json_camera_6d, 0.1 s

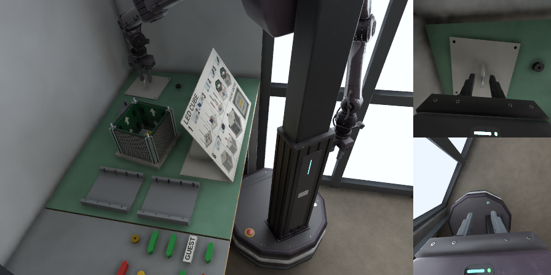R 582 71 1442, 8 69 72, 38 64 -67, 40. L -281 -275 1485, 8 69 72, 94 19 -29, 34. Base. Camera 1724, -8 -69 -72
{"right": {"position": [0.582, 0.071, 1.442], "rotation": [0.923, -0.326, 0.206, 0.376, 0.644, -0.666], "gripper": 0.040}, "left": {"position": [-0.281, -0.275, 1.485], "rotation": [0.340, -0.697, 0.632, 0.937, 0.195, -0.290], "gripper": 0.034}, "base": [0.000, 0.000, 0.000]}

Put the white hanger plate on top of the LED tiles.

{"right": {"position": [0.582, 0.071, 1.442], "rotation": [0.923, -0.325, 0.206, 0.376, 0.645, -0.665], "gripper": 0.040}, "left": {"position": [-0.281, -0.275, 1.485], "rotation": [0.340, -0.697, 0.632, 0.937, 0.195, -0.288], "gripper": 0.002}, "base": [0.000, 0.000, 0.000]}
